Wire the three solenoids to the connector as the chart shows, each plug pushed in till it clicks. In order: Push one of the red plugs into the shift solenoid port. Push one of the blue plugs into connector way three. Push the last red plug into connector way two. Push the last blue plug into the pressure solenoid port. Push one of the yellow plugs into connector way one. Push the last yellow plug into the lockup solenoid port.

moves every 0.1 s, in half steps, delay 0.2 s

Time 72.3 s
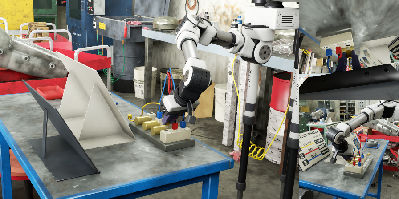C515 R517607574468576556414501449015e539534627

R500508500
R500506500
R500506500
R500508500
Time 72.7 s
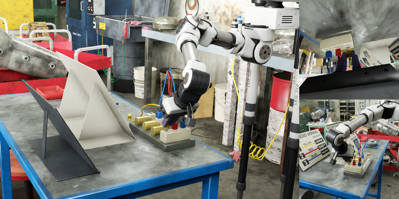C515 R517608573468576556414501449015e539536626

hold
hold
hold
R500510500
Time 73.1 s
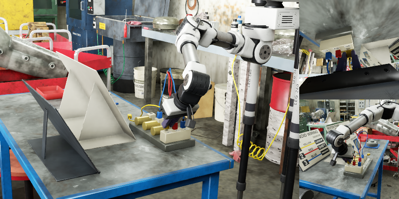C515 R517609573468576556414501449015e539536626

R500518500
R500522500
R499524498
hold
hold
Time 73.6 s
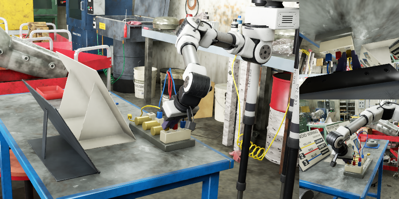C515 R517611573467576556414501449015e538537626

R500510500
R500504500
R500500500
R500496500
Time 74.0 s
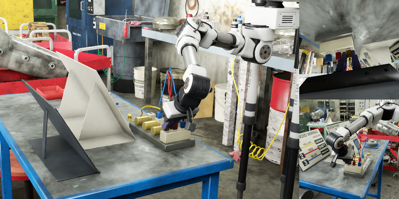C515 R517611573467576557414501449015e539538625

hold
hold
R499500498502500499514
R499502498502500499510
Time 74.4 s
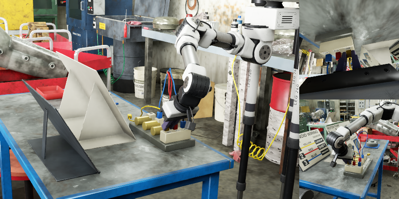C515 R517611573468576556414501449015e538537626

hold
hold
R500502500
hold
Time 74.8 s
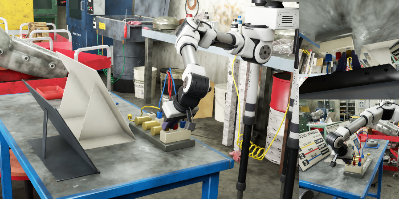C515 R517611573468576556414502449017e538538626

hold
hold
R509480485
R515458468498502501500
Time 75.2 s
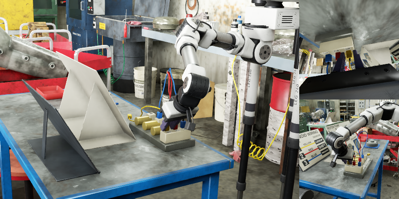C515 R517611573468576556414502449025e538538626

R514440456497508505500
R505432451496514511511
R490422452492526519500
R475416459487540528500
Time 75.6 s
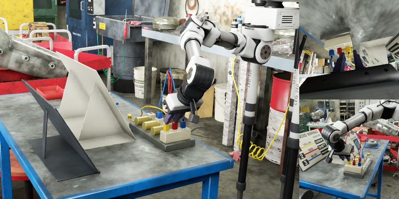C515 R519602566468576556412499452025e542535622

R460418478481552538500
R452426500477560546500
R443444527474564551500
R437464549472568555500
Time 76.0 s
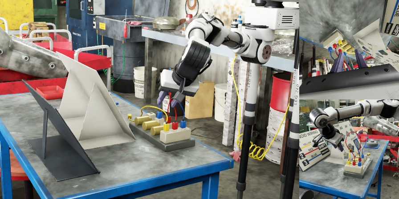C515 R513584559470576557405474484036e549533614

R434482572470570556500
R438496587470572556500
R447506598472570555500
R453514603472568552500
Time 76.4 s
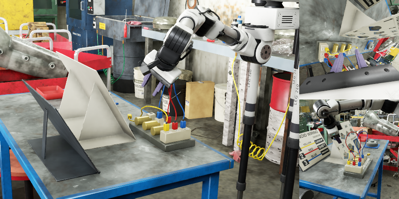C515 R500578571468576557429441538036e545527622

R460522605474566548500
R467530607476564547500e469486590
R473536608479562544500
R478540609479562542500e474502589
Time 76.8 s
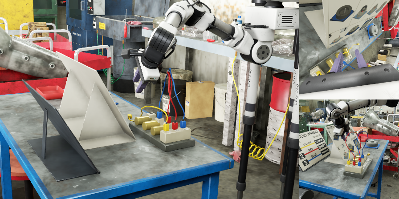C515 R490581593468575558482435574036e538519641

R484544606481562540500e474512587
R487552604484562538500
R492558600487562538500
R495560598488562540500e485524565
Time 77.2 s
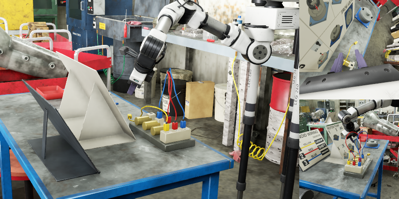C515 R486590617472575560537450579036e532519661

R498566591488562543500e481540566
R500572581489562541500
R500572561491558540500
R499568544493550536500
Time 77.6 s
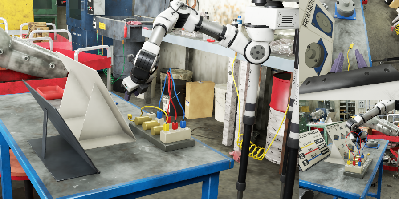C515 R485604637478573565580475555036e528525675

R500556526494534528500
R497538512495520517500
R498518504498510507500
R500506500
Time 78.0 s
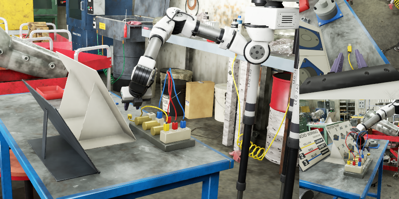C515 R485618645482572567596498527036e526532679

hold
hold
R497514512500498500492
R494530525
R493534531
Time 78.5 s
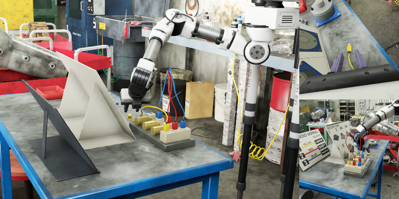C515 R484619646483572567597500524036e525533679

R495530527
R496524518
R497516512
R499508508
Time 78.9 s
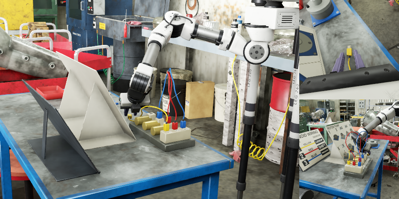C515 R483625651483572567597500525028e525536682

hold
R500500500
hold
R499500498500500500479
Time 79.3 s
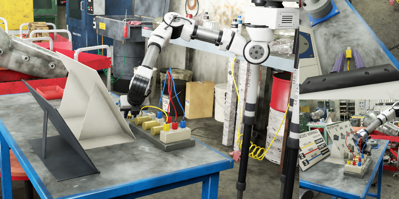C515 R483628653482572567597500525028e525537683

R500500500
hold
hold
hold
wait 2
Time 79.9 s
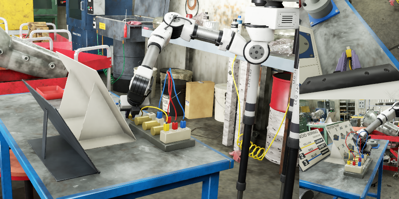C515 R483628653482572567597500525015e525537683

hold
R500488500
R500474500
R502456496
R503446495
R502462496
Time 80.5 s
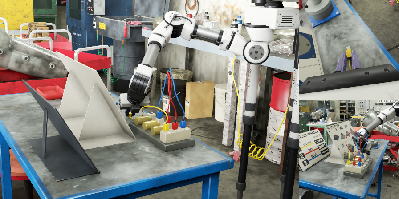C515 R483625653482572567597500525015e525535684

R502486499
hold
hold
R509490495490496503500
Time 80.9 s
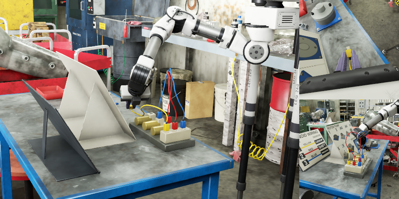C515 R483617652482572567597500525015e527531684

R520480490477494506500e515484554
R536470487463490508500e524494595
R550466483455486507500e532514625
R561460477447484506500e542532638
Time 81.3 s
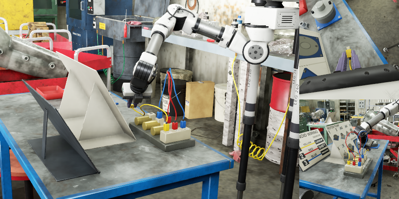C515 R485615651479577561596504527015e528528690

R569460471442484504500e551534633
R570462466442482497500e557534618
R566466461441480490500
R554470455441480483500
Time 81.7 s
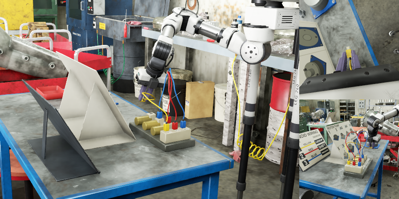C515 R498608646470592526592521533015e537533717

R542474449443480476500
R524480446445478469500
R506488447449478464500
R489496447452480459500
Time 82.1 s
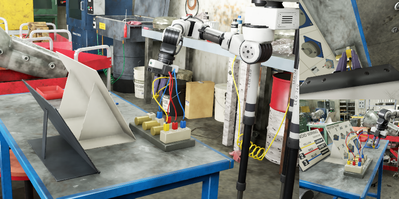C515 R510601637480596481590525537015e547545735

R479502450457480458500
R474510457464482460500
R473514465472484464500
R481516476481488472500
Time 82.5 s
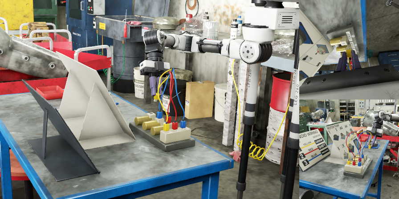C515 R509599626513585448589513544015e545565734

R490516487486494483500
R496518495
R500520500499500498500
R500520500
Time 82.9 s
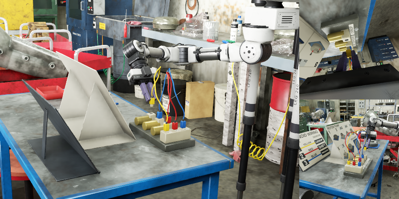C515 R505602620535570438587502550015e541576727

R500516500e502516496
R500508500e500508497
R500502500e499500498
Re499500498
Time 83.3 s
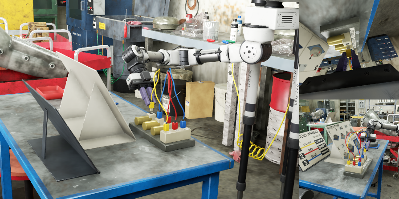C515 R505606620535569437586502550015e541580726

hold
hold
R500506500
R500510500
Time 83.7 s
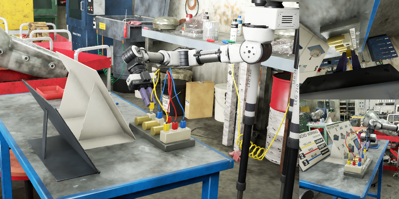C515 R505606620535570437586502550015e541580726

R500510500
R500506500
R500506500
R500508500
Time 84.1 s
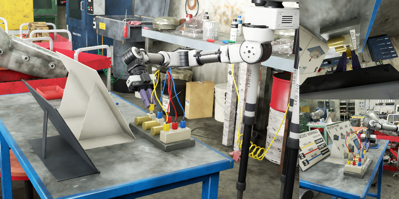C515 R505608620535570437586502550015e541581726

R498508501
R500508500
hold
hold
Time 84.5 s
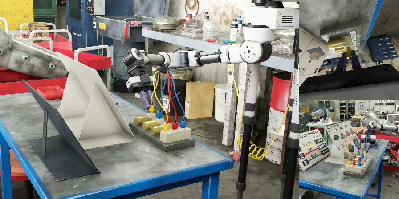C515 R505609620535569437587502550015e542581726

hold
R500510500
R500516500
R500520500
R500524500
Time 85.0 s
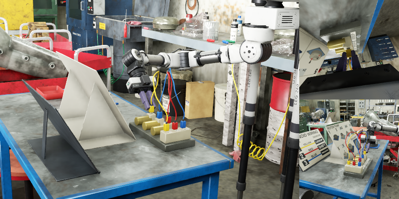C515 R505610620535569437587502550015e542582726

hold
hold
R500510500
R500504500
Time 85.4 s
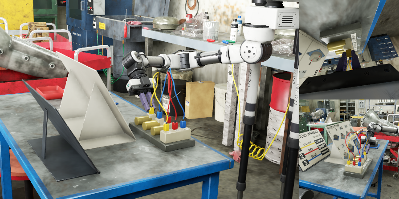C515 R505611620535568436587502550015e542583726

R500500500
R500496500
hold
hold
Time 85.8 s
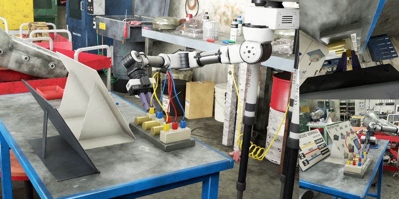C515 R505611620535569437587501550015e542582726

R500500500500500500514
R500502500500500500510
hold
hold
hold
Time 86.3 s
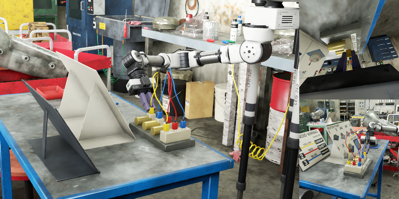C515 R505611620535570437587501550017e542582726

hold
hold
hold
R492484516
R485462532
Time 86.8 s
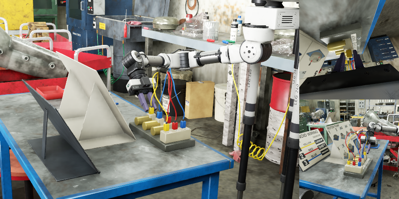C515 R505611620535570437587501550025e542582726

R487434538
R494414535500500500511
R499406534
R499408534e501460512
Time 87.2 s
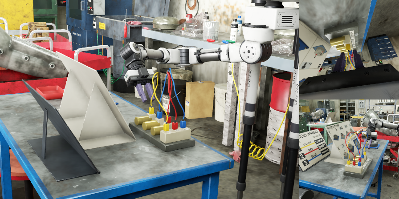C515 R502601626535570437587501550025e542578728

R499424528
R500446520
R500472510
hold
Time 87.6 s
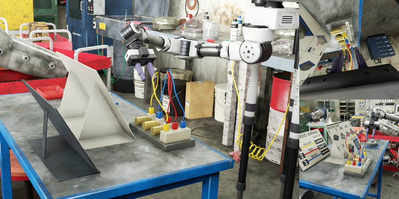C515 R502583633535570438587502550036e543569731

hold
hold
R500500500
hold
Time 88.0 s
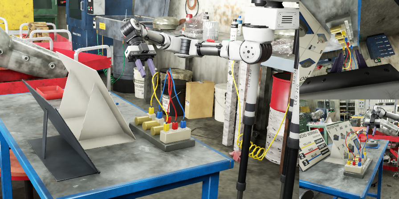C515 R502581634535570438587501550036e543567732

hold
hold
hold
hold
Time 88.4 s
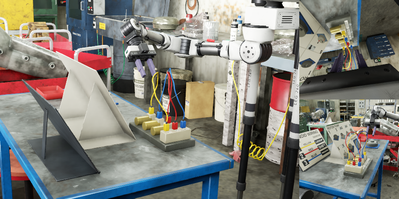C515 R502581634535570438587501550036e543567732

hold
hold
hold
hold
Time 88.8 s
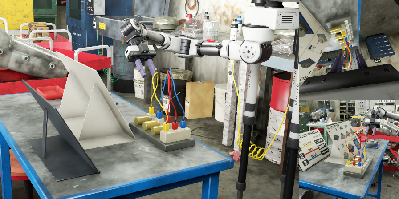C515 R502581634535570438587501550036e543567732

done
